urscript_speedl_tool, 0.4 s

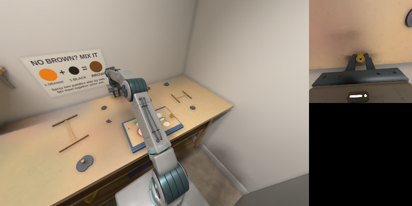R -316 519 707, -10 98 16, -87 -1 -49, 26. Base. Head -31 40. Camera 533, 0 65 76, 100 0 0

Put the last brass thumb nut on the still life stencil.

speedl(in_tool([0.104, 0.010, -0.101, -0.12, 0.01, -0.66]), a=5)
rq_move(252)
set_base([0.000, 0.000, 0.000])
set_head([0.00, 0.00])
